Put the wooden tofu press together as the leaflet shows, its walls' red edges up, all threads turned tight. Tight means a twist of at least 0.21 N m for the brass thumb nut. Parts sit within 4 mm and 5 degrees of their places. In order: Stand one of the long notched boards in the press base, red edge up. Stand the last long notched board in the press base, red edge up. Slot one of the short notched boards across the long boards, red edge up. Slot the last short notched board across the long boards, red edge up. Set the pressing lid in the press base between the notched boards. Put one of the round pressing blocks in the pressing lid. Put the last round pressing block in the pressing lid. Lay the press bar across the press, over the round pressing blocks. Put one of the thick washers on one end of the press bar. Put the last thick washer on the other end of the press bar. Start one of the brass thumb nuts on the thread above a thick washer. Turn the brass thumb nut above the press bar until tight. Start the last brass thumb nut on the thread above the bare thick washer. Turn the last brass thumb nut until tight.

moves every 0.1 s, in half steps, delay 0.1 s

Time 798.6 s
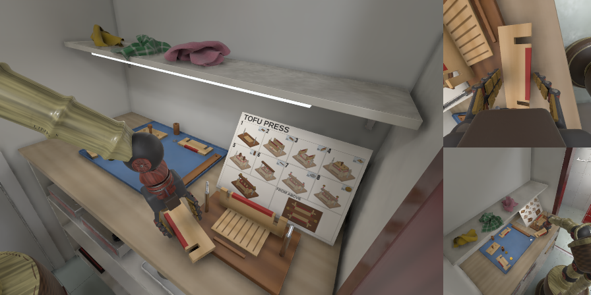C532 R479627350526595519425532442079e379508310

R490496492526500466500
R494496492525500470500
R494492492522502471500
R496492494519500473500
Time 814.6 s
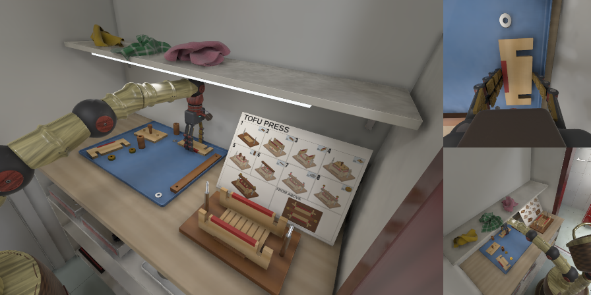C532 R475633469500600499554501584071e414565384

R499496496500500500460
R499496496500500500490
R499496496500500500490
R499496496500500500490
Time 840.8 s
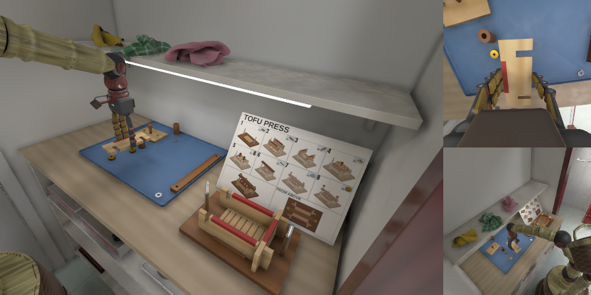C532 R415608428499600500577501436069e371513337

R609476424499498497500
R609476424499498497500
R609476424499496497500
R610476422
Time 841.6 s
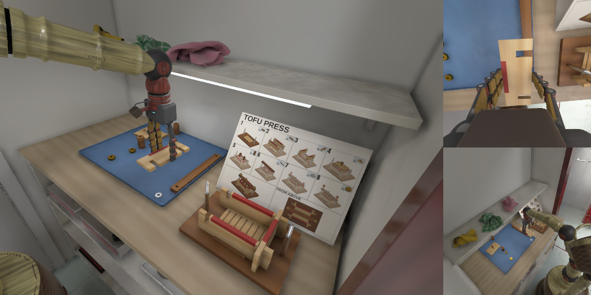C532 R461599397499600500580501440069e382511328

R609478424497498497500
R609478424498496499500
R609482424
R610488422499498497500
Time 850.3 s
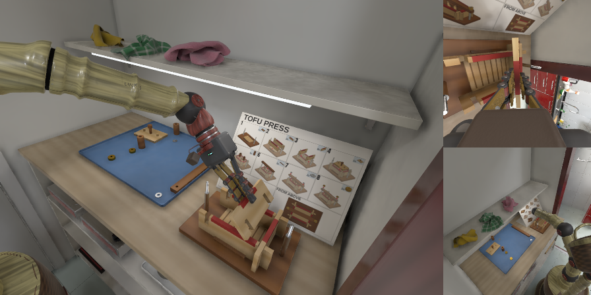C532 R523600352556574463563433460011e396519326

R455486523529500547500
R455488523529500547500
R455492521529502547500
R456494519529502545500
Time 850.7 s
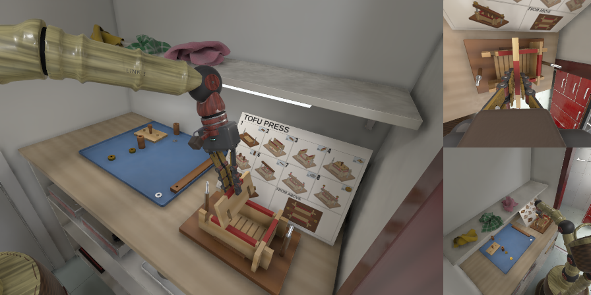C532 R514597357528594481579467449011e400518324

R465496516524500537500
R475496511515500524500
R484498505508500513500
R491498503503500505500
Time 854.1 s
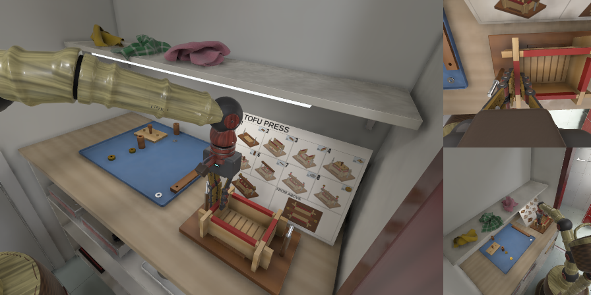C532 R506617361500600498584499446011e410523324

hold
R498500499498500499513
hold
R498498499
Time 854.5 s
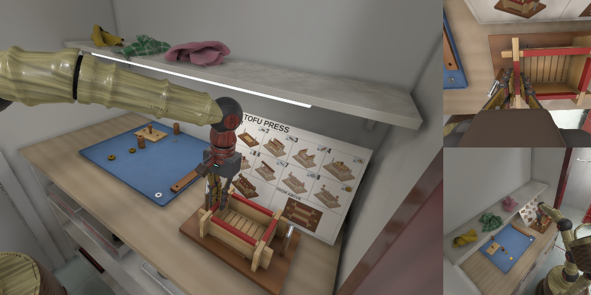C532 R506617361500600498584499446011e410523324

hold
hold
hold
hold
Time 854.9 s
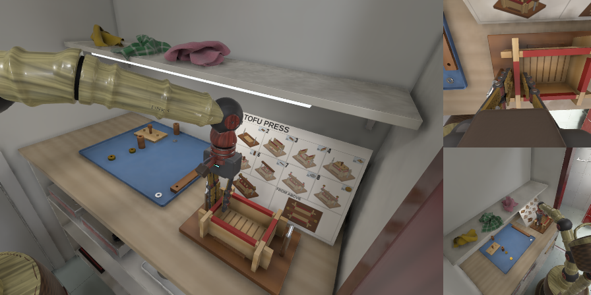C532 R506617361500600497584498446024e410523324

hold
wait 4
R496484499
R496466499
R497440501
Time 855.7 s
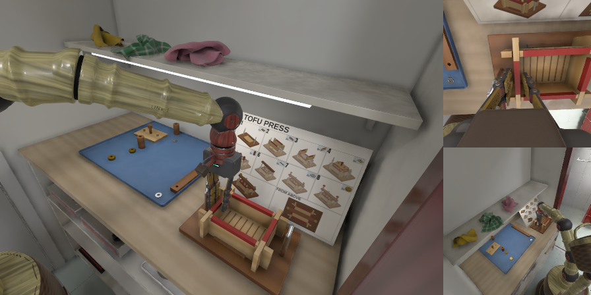C532 R506617361500600497584498446024e410523324

R497416501
R496412499
R496428499
R496456499
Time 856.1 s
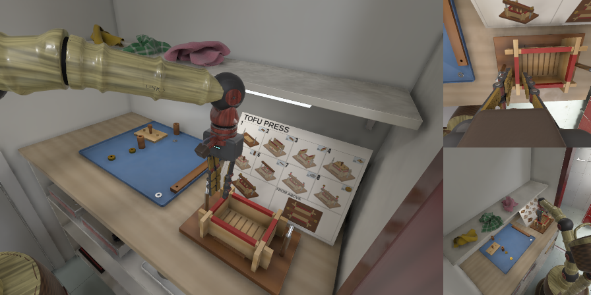C532 R506602361501600497584498446024e408520323

R497480501
hold
hold
R496496499
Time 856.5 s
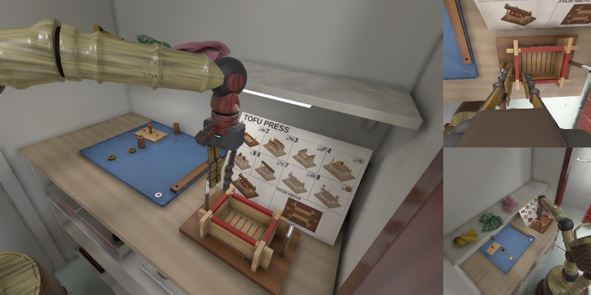C532 R506596361500600497584498446024e408520323

hold
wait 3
R484496518503500499510
R468494540505500497500
R445496570508500494500
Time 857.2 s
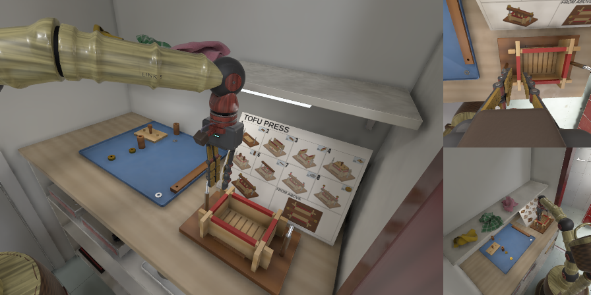C532 R504597363501600498584499446024e407519323

R430498593513500492500
R421504605516500490500
R421508605516500490500
R421512607513500492500
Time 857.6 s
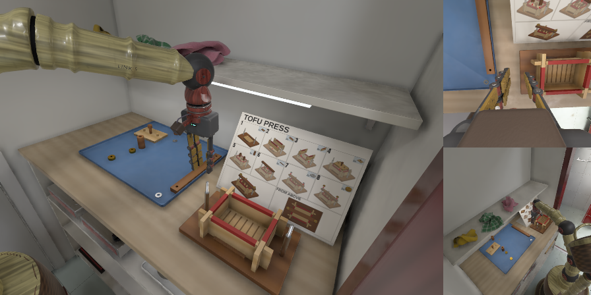C532 R488598385508599508584498446034e393514326

R421512607515500492500
R421510607515500492500
R422510605515500492500
R421512607516500490500
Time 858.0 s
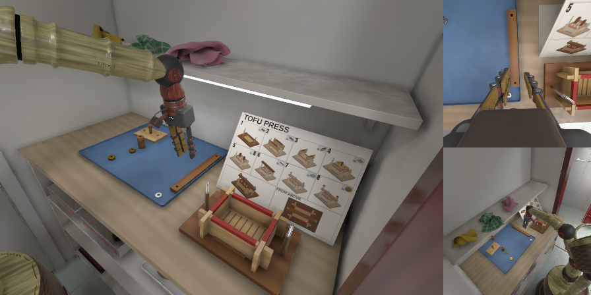C532 R474601405513598516584497446034e386513327

R423512607518500491500
R423512605517498493500
R423512605515498492500
R423512605515500492500
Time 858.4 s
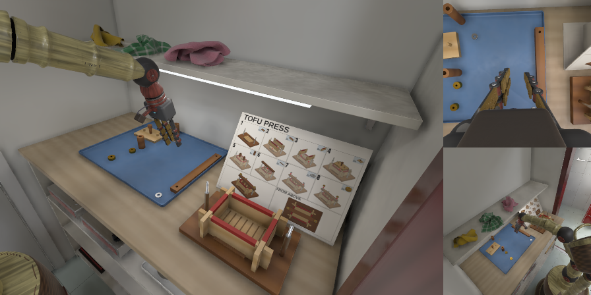C532 R458604428520595526584497446034e379513331

R423512605515500492500
R423512605515498492500
R423512605515498492500
R423512605515500492500
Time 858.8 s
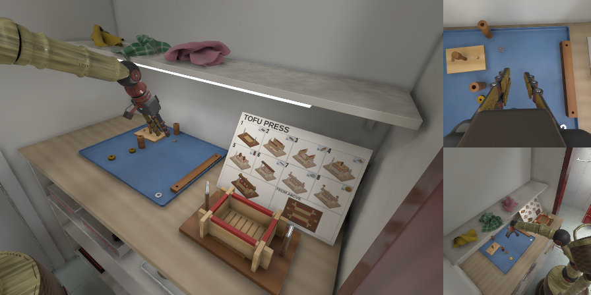C532 R440608454526590535584497446034e374515340

R423512605515500494500
R423512605512498496500
R425512606510498495500
R429512601
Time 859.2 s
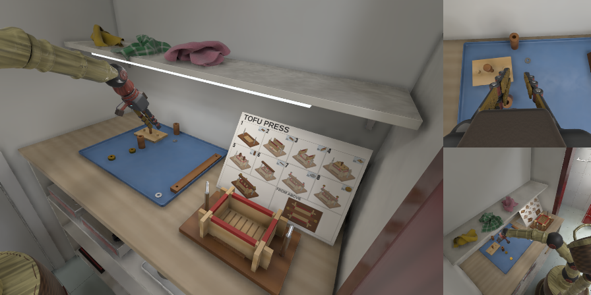C532 R426611473530586541584497445034e372519348

R437514589502500501500
R459512560497500503500
R481508532496500505500
R495502509
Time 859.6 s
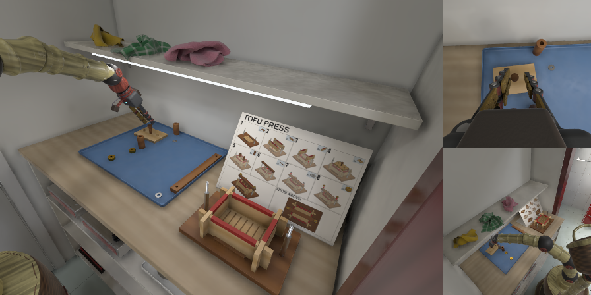C532 R415614490530587540583496445034e369526362

hold
R501494496500500500500
hold
hold
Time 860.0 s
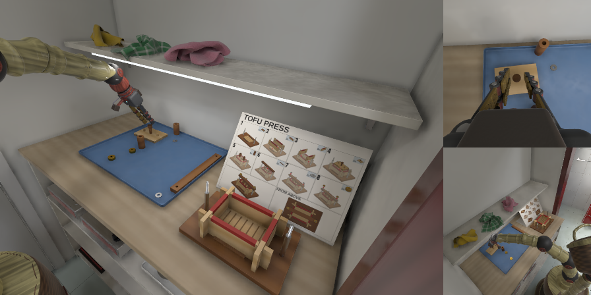C532 R414614491529587540584497445034e370527364

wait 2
R499496496
R502496494
hold
R502496494
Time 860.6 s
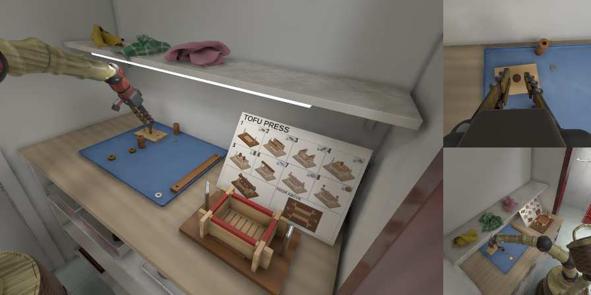C532 R415615490529587540584497445034e370527364

hold
hold
hold
R500506500501498504500
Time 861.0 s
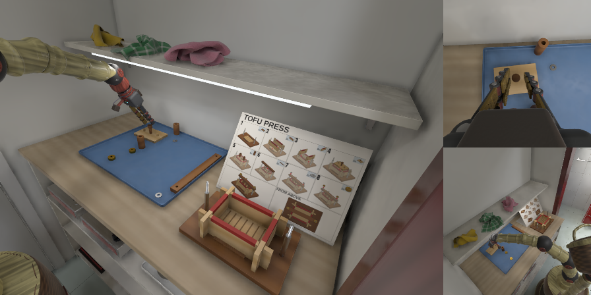C532 R415615490529587540584497445034e370527363

R499518502500496506500
R499530502498498506500
R500530500
R499520497499500502500
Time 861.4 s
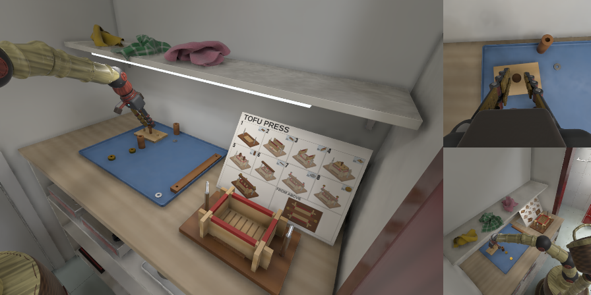C532 R415620491525589539584500446034e371528365

hold
R499494496500500500500
hold
R501496498500500500466
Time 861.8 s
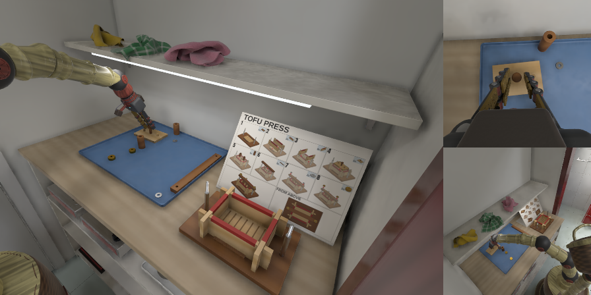C532 R415622491525589539584500446034e371529366

hold
hold
hold
hold
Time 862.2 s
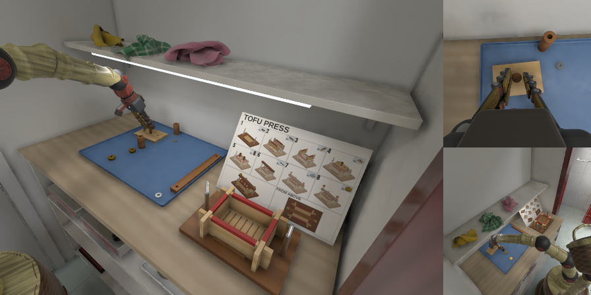C532 R415622491525589539584500446025e371529366

hold
hold
hold
hold
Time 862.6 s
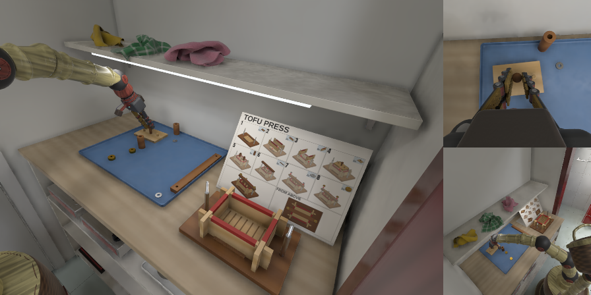C532 R415622491525589539584500446023e372529366

hold
hold
hold
R501496498
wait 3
R499482497505500497500
R499464497511500493500
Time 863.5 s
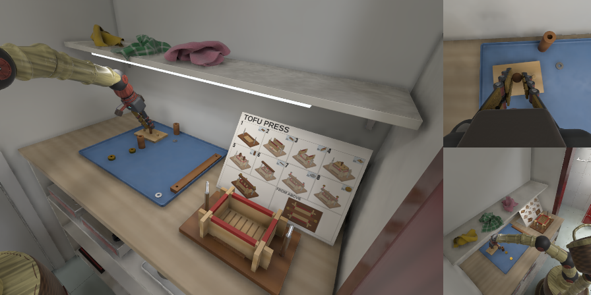C532 R415622491525589539584500446022e372529366

R497440495516500489500
R497428489521500488500
R503426484521500488500
R515432473518500489500
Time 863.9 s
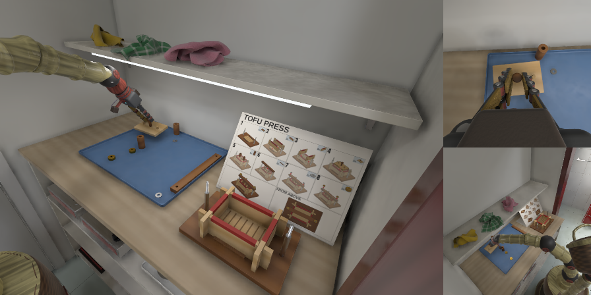C532 R414610490532581550584500446022e369524359

R539446445511502493500
R563458417503502497500
R578466397
R582472392496502499500
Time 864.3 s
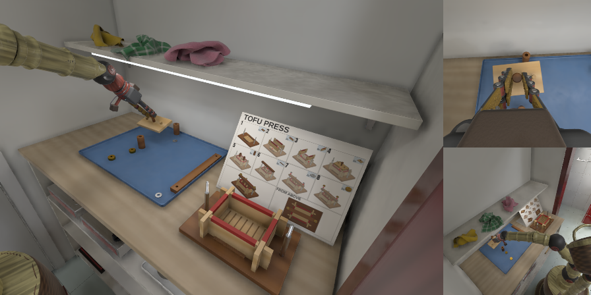C532 R424600478535576555584500446022e368518345

R582474390
R580474390496502501500
R582472390496502501500
R584472391496504501500
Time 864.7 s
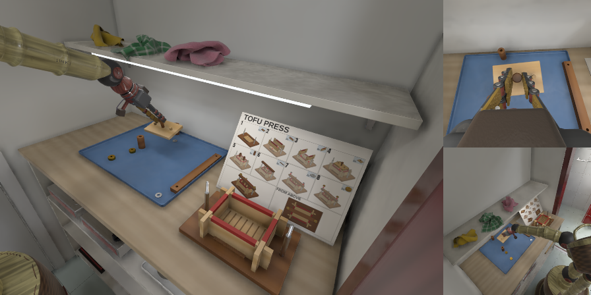C532 R441595455535577553584499446022e369512330

R584474391
R583474388496502499500
R583474388494502498500
R582472390
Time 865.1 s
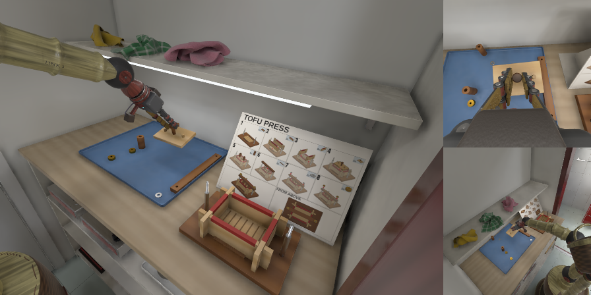C532 R458590432536578552583498445022e368509319

R582474390496504501500
R585474389496504501500
R585474389
R585474389496502499500
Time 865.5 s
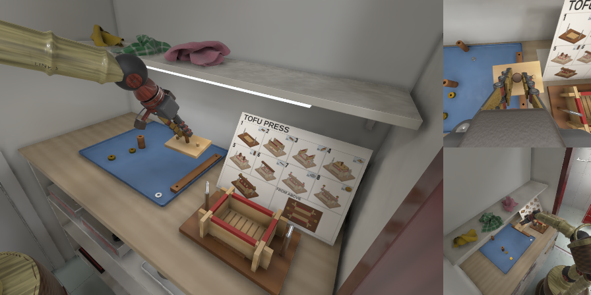C532 R475585409536579549582498444022e368508313

R582476390496502499500
R582480390496504501500
R585484389496504501500
R585488389496502499500
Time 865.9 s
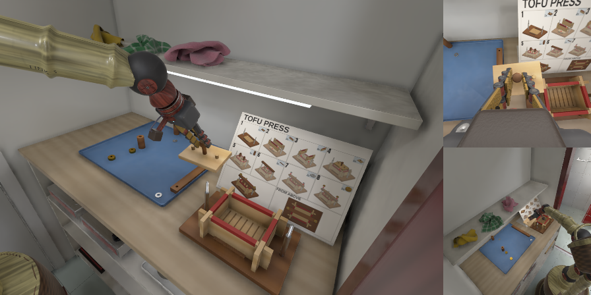C532 R493581386536580547582497443022e372508311

R585490389494502498500
R582494390
R579508395496504499500
R572530403496502501500
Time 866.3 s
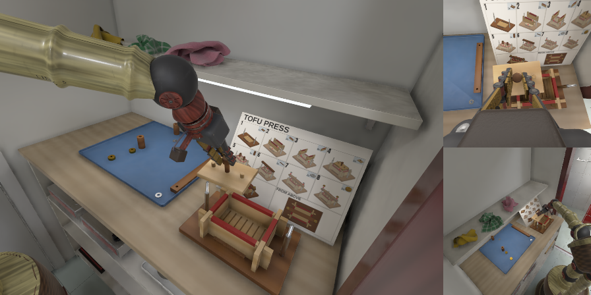C532 R510580363537581545581496442022e382509309

R556556426496502501500
R538570449
R519556475496502499500
R505526491
